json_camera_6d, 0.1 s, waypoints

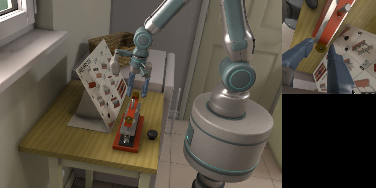R -44 -4 1187, -22 86 46, -97 -13 -21, 46. Base. Camera 710, 11 -87 -47
{"arm": {"position": [-0.044, -0.004, 1.187], "rotation": [0.121, 0.490, -0.863, -0.968, -0.133, -0.211], "gripper": 0.046}, "base": [0.000, 0.000, 0.000]}

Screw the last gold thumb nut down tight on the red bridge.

{"arm": {"position": [-0.034, 0.004, 1.174], "rotation": [0.891, 0.309, -0.333, -0.423, 0.295, -0.857], "gripper": 0.046}, "base": [0.000, 0.000, 0.000]}
